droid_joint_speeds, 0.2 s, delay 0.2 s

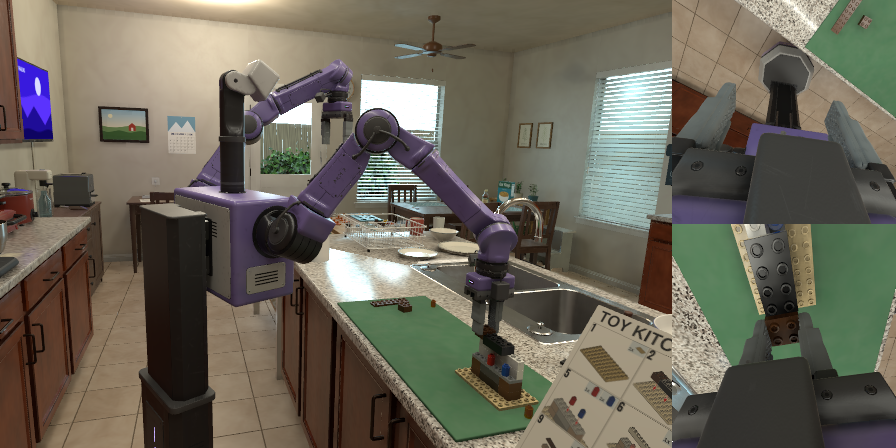R joints 156 19 -43 104 19 -54 78, 371 -554 128, 0 0 -100, -92 40 1, 30. L joints 154 -3 33 38 57 -159 95, 481 95 526, 0 0 -100, 0 -100 0, 94. Torso joints 809. Base. Camera -520 -1046 523, 65 74 -18, 75 -66 3

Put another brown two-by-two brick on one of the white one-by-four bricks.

[-0.05, 0.04, 0.02, -0.02, 0.00, 0.03, -0.01, 1.00, -0.04, -0.03, -0.01, -0.06, 0.07, -0.07, 0.06, 0.00, 0.000, 0.000, 0.000, 0.00]
